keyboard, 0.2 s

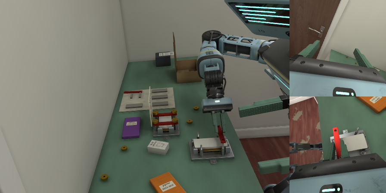R 225 595 890, -3 74 -67, -100 0 4, 17. L 156 277 385, -98 18 9, 4 -27 96, 110. Base. Camera 1506, -5 43 90, 99 11 0

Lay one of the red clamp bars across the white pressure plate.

R> f2 w1 x5
